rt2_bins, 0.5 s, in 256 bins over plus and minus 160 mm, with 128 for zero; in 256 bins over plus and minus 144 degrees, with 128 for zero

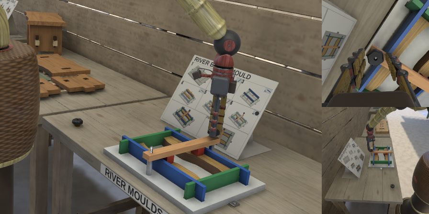R 585 -498 964, 0 -1 -100, -84 -54 0, 48. Base. Camera -473 -1311 1464, 67 67 -32, 73 -67 10

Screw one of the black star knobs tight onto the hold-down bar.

0 128 128 128 129 128 181 162 128 128 128
